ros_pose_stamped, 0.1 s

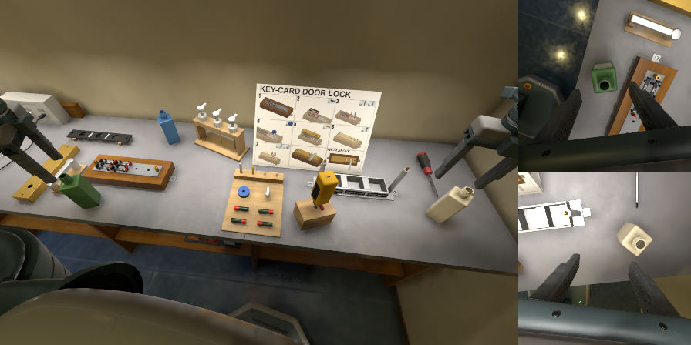R 612 -363 212, -1 0 -100, -6 -100 0, 81. L 316 704 192, 0 0 -100, 79 61 0, 78. Base. Camera 126 25 662, 59 20 -78, 31 -95 0
right_pose: {position: {x: 0.6123, y: -0.3630, z: 0.2123}, orientation: {x: 0.999, y: -0.032, z: -0.006, w: 0.001}}
right_gripper: {position: 0.0812}
left_pose: {position: {x: 0.3159, y: 0.7037, z: 0.1920}, orientation: {x: -0.439, y: -0.899, z: -0.002, w: 0.000}}
left_gripper: {position: 0.0780}
base: {forward: 0.0000, left: 0.0000, turn_left: 0.000}

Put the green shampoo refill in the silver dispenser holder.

right_pose: {position: {x: 0.6341, y: -0.4186, z: 0.1966}, orientation: {x: 0.974, y: -0.227, z: 0.000, w: 0.003}}
right_gripper: {position: 0.0782}
left_pose: {position: {x: 0.3159, y: 0.7035, z: 0.1922}, orientation: {x: -0.439, y: -0.899, z: -0.002, w: 0.000}}
base: {forward: -0.0001, left: 0.0002, turn_left: 0.000}
